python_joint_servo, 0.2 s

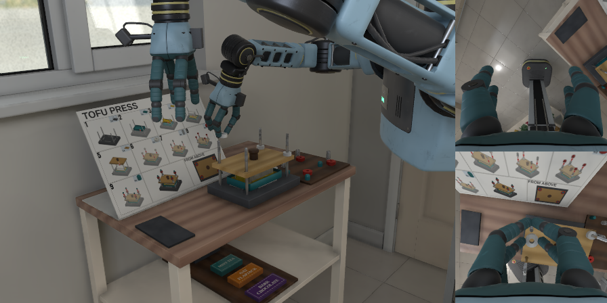R joints 66 70 -63 117 -114 92 -17, 485 -333 194, 30 -17 -94, -50 -87 0, 0, tips 19 -6 131, 19 7 131, -19 19 131, -19 -17 131. L joints 119 24 -99 80 -65 97 -34, 495 86 347, 0 0 -100, 0 -100 0, 112, tips 19 66 131, 19 -66 131, -19 -66 131, -19 66 131. Torso joints 690. Base. Camera 335 778 489, 11 -95 -31, -99 -10 -3
right.servo_j([1.159, 1.227, -1.097, 2.040, -1.991, 1.605, -0.298])
right.gripper.move(0.000)
right.move_thumb(0.019, -0.006, 0.131)
right.move_index(0.019, 0.007, 0.131)
right.move_middle(-0.019, 0.019, 0.131)
right.move_ring(-0.019, -0.017, 0.131)
left.servo_j([2.070, 0.415, -1.733, 1.399, -1.131, 1.694, -0.597])
left.gripper.move(0.112)
left.move_thumb(0.019, 0.066, 0.131)
left.move_index(0.019, -0.066, 0.131)
left.move_middle(-0.019, -0.066, 0.131)
left.move_ring(-0.019, 0.066, 0.131)
torso.move(0.690)
base.move(0.000, 0.000, 0.000)

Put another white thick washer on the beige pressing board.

right.servo_j([1.160, 1.218, -1.098, 2.014, -1.995, 1.599, -0.315])
right.move_thumb(0.019, -0.003, 0.130)
right.move_index(0.019, 0.004, 0.129)
right.move_middle(-0.019, 0.014, 0.130)
right.move_ring(-0.019, -0.012, 0.130)
